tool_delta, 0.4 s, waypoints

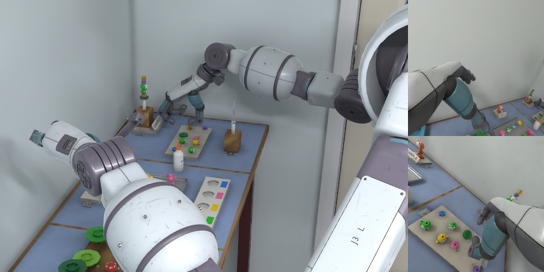R -54 920 1907, -1 100 1, -100 -1 5, 21, tips 24 29 134, 25 88 135, 8 54 93. L -232 637 1187, 6 64 77, 90 29 -31, 119, tips 21 13 152, 30 -130 154, 6 -130 154. Base. Camera 1762, 1 45 89, 100 -2 0

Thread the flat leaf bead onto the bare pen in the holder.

R511497534500500499499t500500500i500500500m501501500 L500500500500500500500 B500500500
